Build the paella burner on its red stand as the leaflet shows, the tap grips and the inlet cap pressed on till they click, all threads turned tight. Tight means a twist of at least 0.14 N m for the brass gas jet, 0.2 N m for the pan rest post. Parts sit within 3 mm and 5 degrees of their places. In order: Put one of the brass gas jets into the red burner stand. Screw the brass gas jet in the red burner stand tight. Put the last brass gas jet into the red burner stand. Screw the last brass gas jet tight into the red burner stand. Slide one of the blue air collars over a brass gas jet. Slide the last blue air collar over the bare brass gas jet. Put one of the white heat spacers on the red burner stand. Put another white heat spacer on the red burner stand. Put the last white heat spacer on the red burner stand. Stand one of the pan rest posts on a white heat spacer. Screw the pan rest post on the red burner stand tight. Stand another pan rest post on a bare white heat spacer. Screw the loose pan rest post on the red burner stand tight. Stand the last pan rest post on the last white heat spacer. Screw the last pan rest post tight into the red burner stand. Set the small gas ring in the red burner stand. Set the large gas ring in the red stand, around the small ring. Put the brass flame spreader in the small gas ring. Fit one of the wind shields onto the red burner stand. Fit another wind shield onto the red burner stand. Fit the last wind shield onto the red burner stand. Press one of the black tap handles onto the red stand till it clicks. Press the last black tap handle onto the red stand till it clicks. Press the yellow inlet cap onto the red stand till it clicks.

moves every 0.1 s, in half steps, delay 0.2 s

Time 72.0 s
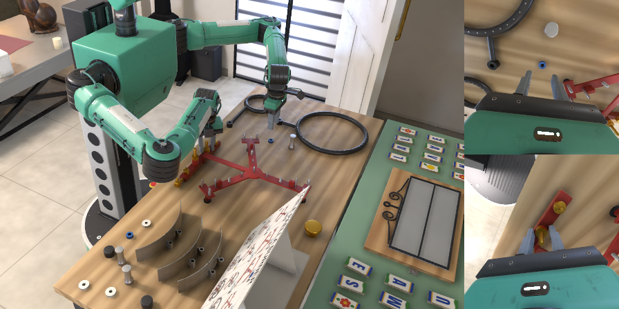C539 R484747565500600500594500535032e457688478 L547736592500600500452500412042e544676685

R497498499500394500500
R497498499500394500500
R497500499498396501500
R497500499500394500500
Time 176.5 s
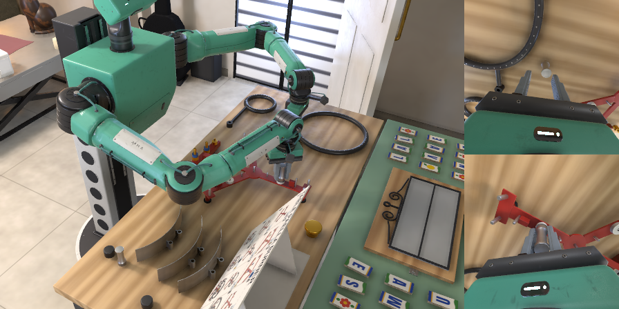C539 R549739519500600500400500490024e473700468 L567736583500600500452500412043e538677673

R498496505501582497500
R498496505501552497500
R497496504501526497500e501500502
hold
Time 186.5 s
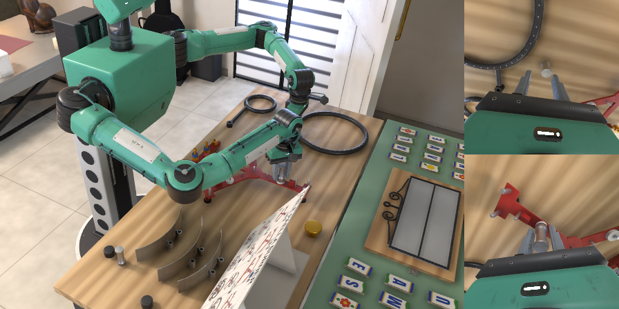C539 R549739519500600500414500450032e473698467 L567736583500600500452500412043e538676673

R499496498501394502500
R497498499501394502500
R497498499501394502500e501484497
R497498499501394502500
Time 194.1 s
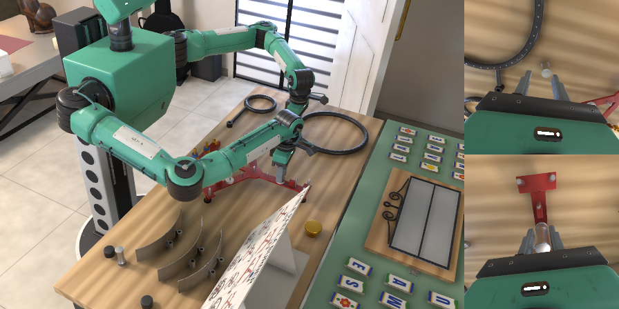C539 R549739519499600500479500402032e474693466 L567736583500600500452500412043e538677673

R497498499499394503500e503484501
R497498499499394503500
R497496499501394502500
R497498499501394502500
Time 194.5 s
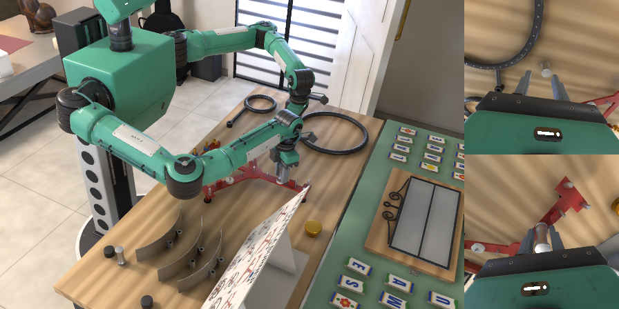C539 R549739519499600500557500418032e474690466 L567736583500600500452500412043e538677673

R497498499501394502500e504488503
R497498499501394502500
R498498496500392500500
R499498498500394500500
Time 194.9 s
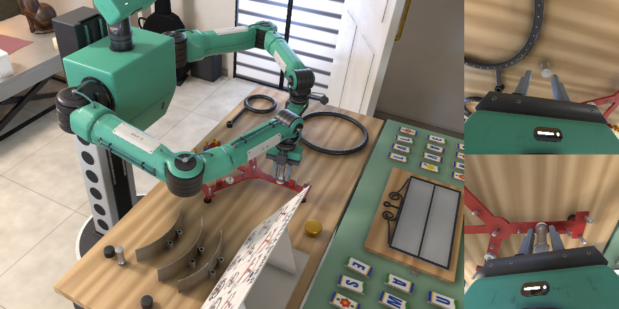C539 R549739519499600500599501485032e474688465 L567736583500600500452500412043e538676673

R497498499501394502500e504488503
R497498499501394502500
R497498499500394500500
R497498499500394500500
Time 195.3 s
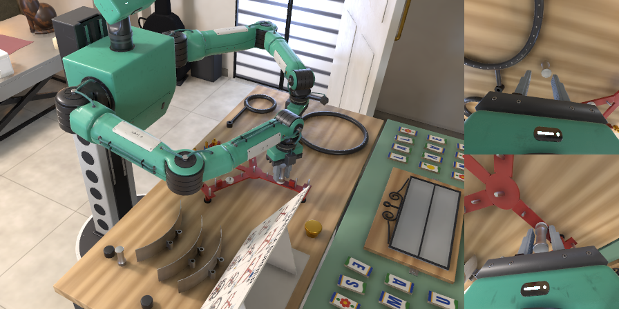C539 R549739519499600500578500562032e474686465 L567736583500600500452500412043e538676673

R497498499499400503500
R497498499501422502500e505492504
R497498499500448500500
R497496499500476500500
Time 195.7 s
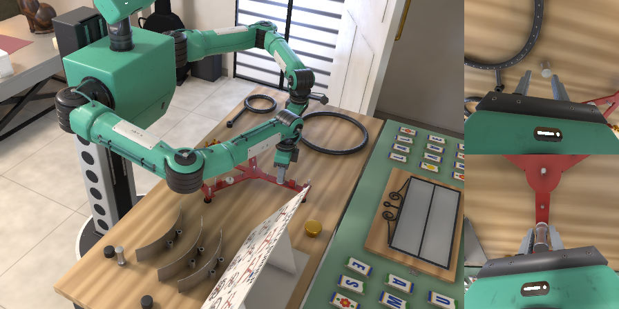C539 R549739519499600500513501599032e474685465 L567736583500600500452500412043e538676673

hold
R497498499
R497500499500500500485
hold
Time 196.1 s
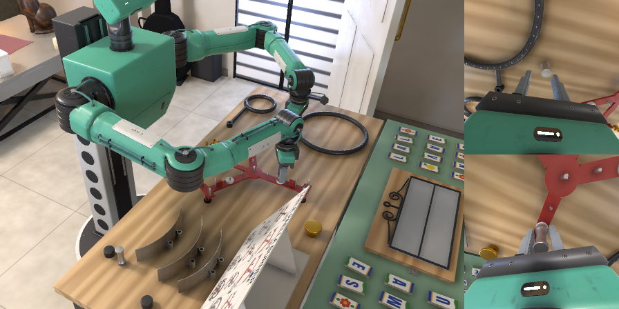C539 R549739519499600500496500600032e474684465 L567736583500600500452500412043e538677673

R497498499
hold
R497498499499510498500
R497498499499548498500
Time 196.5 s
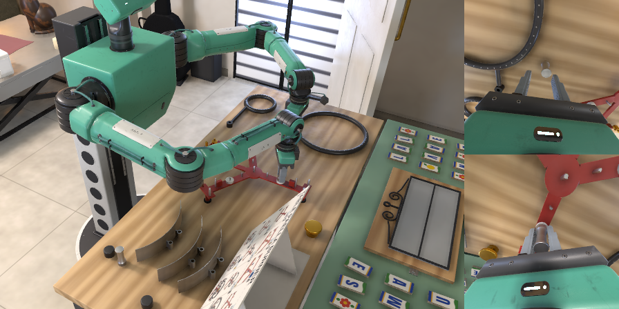C539 R549739519499600501496499600024e474684465 L567736583500600500452500412043e538677673

R497498499497586499490
R497498499496602497500e504506507
R497498499496604497500
R497498499496604497500e503502505
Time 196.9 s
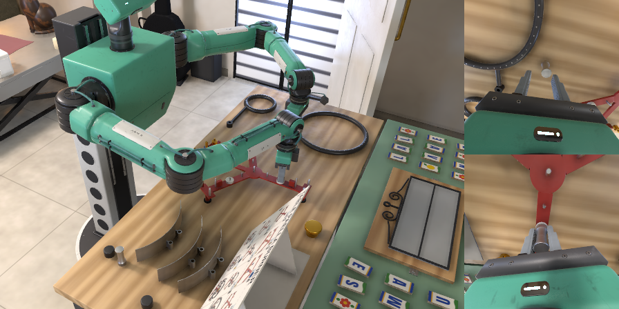C539 R549739519499600501531499595024e474686465 L567736583500600500452500412043e538677673

R497498499496604497500
R497498499497604499500
R498498501499604498500
R498498501499604498500e504506507
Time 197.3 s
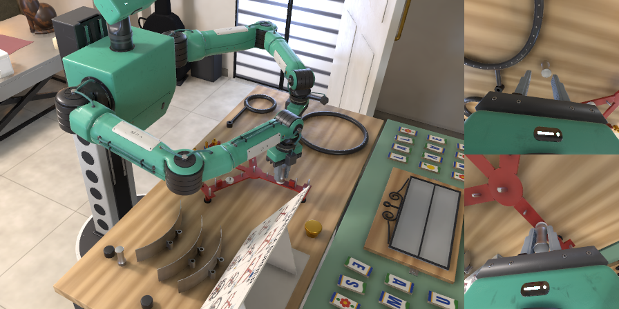C539 R549739519500600500590500544024e474687465 L567736583500600500452500412043e538677673

R498498501499604498500
R498498501501604497500
R498498501501602497500e499510503
R498498501500604496500
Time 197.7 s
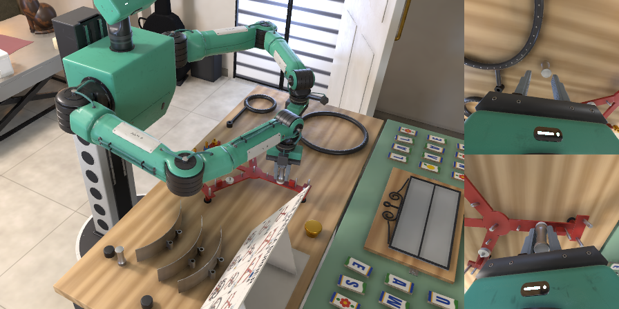C539 R549739519499600499590501457024e474690466 L567736583500600500452500412043e538677673

R498498501500606496500
R498498501500604496500
R500498500498602496500e500508504
R500498500497604495500
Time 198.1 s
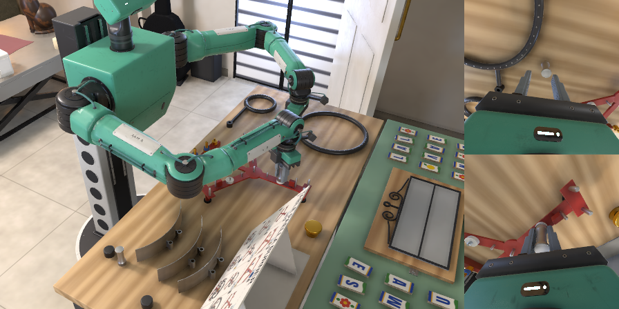C539 R549739519499600500541501409024e474692466 L567736583500600500452500412043e538677673

R500498500497604495500
R500498500495604496500
R500496500496604497500e502508508
R500496500496604497500
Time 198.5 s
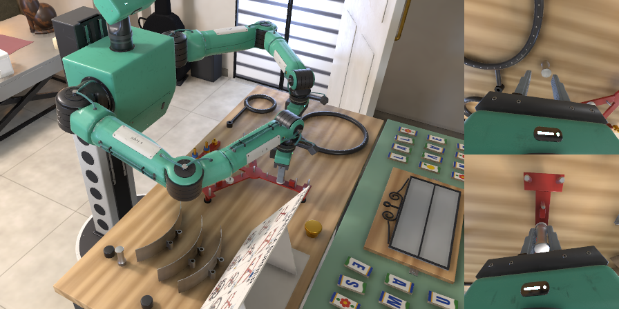C539 R549739519499600501455501411024e473696467 L567736583500600500452500412043e538677673

R500496500496604497500
R500496500496604497500e503512510
R498496501497598499500
R498496501497576499500
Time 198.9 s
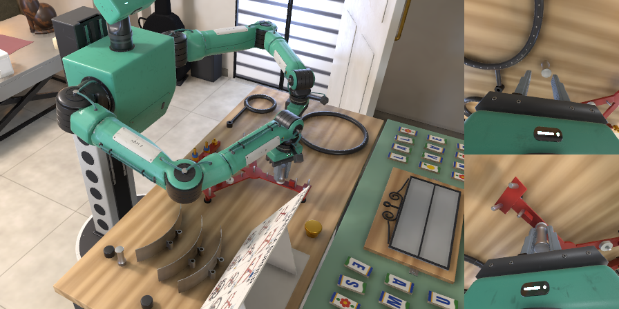C539 R549739519500600501405500470024e473699468 L567736583500600500452500412043e538677673

R498496501499548498500
R497498499501524497500
hold
R497498499500504500500
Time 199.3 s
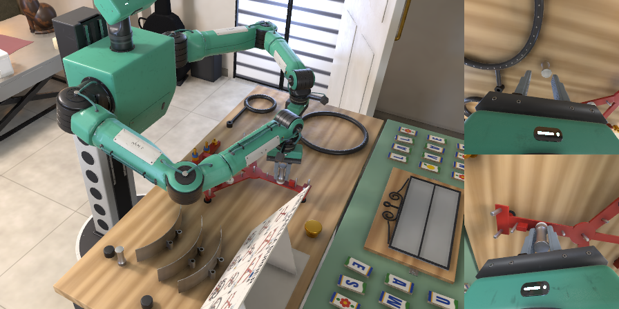C539 R549739519500600500401500516024e473700469 L567736583500600500452500412043e538677673

hold
hold
R497498499500500500510
R497498499500500500508
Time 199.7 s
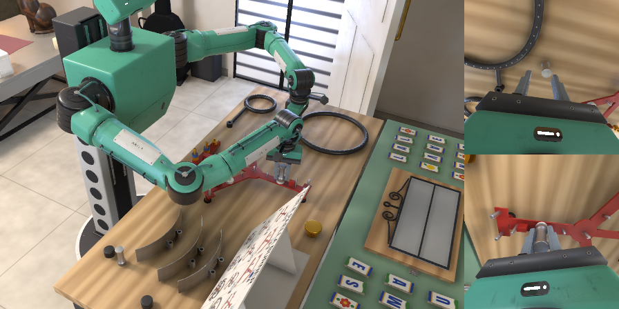C539 R549739519500600500402500520024e473701469 L567736583500600500452500412043e538677673

hold
hold
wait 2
R497468499500494500500 L493516490
R497438499500488500500e511458499 L490538482
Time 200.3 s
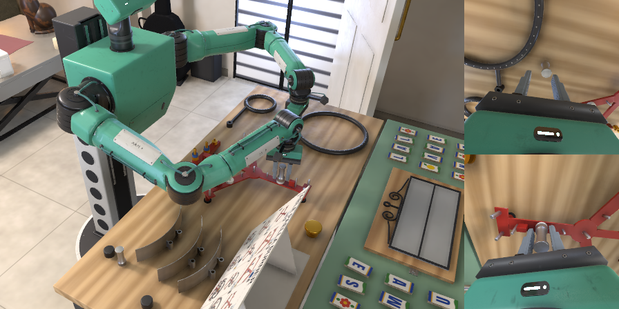C539 R549739519500600500402500520032e473701469 L567736583500600500452500412043e538677673

R497414499500482500500e513420491 L492550486502500499500
R492402493500478500512e509400484 L494554494
R468410479500478500500e489408463 L496548500
R442430463500478500500e465426439 L496538502
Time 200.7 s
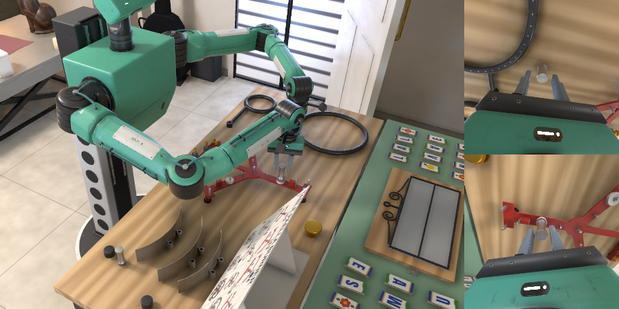C539 R549728519500600500401500511032e475691467 L566743581500600500452500412043e539679671

R420456448501478502500e445442423 L496526497e501512497
R409478440501476502500e434466420 L498518496500500500500
R409492440501476502500 L499510498
R407500441501478502500
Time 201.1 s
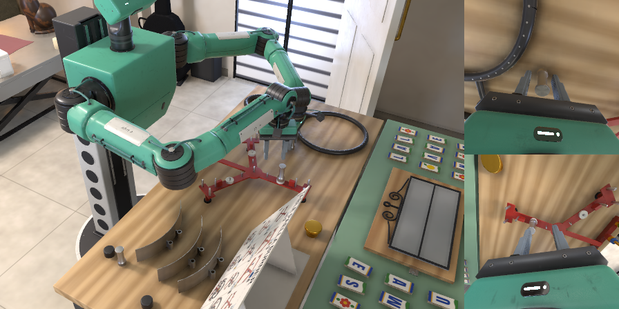C539 R536712510500600499400500492044e464672450 L566753581500600500452500412043e540683670

R407504441501478502500
R407506441501476502500
R406506439501476502500
R406504439501478502500
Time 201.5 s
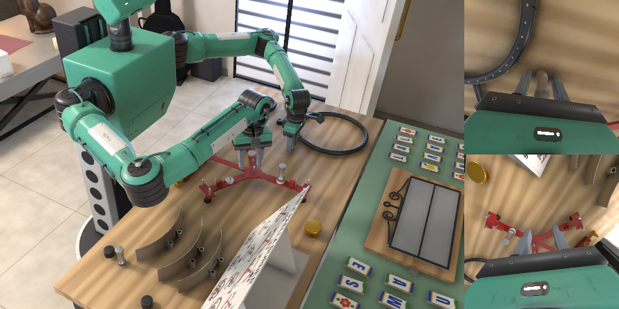C539 R516712497501600499403501474044e446675435 L566754581500600500452500412043e539683670

R406504439501478502500e403502450
R407504441501476502500e399500457
R407504441501476502500
R407504441499478503500
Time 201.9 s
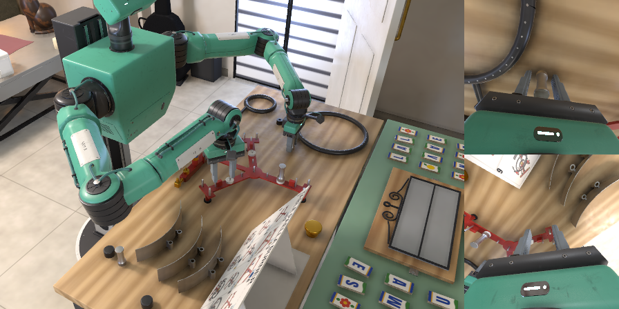C539 R498713486501600500409501459044e430676426 L566754581500600500452500412043e539683670

R406504439499478503500
R407504441501476502500 L498498501
R407504441501476502500
R407504441500478500500
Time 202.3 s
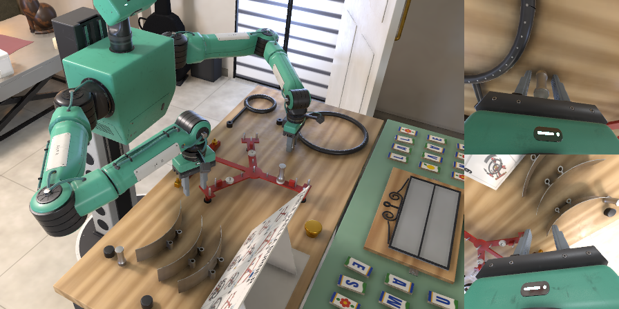C539 R478714473500600500417500444044e405677419 L566754580500600500452500412043e539684670

R408506443500478500500
R410504442501476502500e375488517
R410506442499476503500
R409512445500478500500
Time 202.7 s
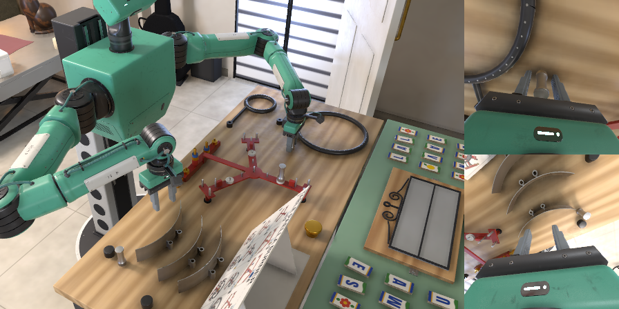C539 R457715460501600500429501430044e376677418 L566754580500600500452500412043e539684670

R411526446500478500500
R421538450498478501500
R445558466499482503500
R470572482501486502500
